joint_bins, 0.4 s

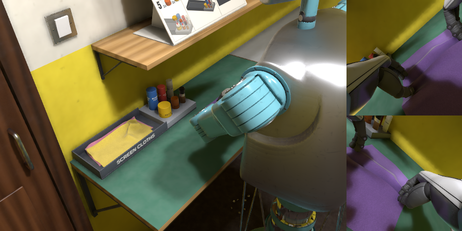R joints 53 86 -93 123 10 -36 85, 368 -368 17, 2 5 -100, 100 -2 2, 0, tips 17 42 123, 22 56 125, 4 57 125. L joints 49 -16 -91 78 -1 -91 92, 376 -176 19, 12 -6 -99, -99 2 -13, 35, tips 15 -21 125, 21 -71 126, 4 -70 126. Torso joints 337. Base. Camera -217 738 813, 57 -57 -60, -75 -66 -9

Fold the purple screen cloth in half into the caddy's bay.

128 128 128 128 128 128 128 0 128 128 128 128 128 128 128 128 128 128 129 137 126 140 132 121 108 128 126 127 128 128 128 128 128 128 128 128 128 128
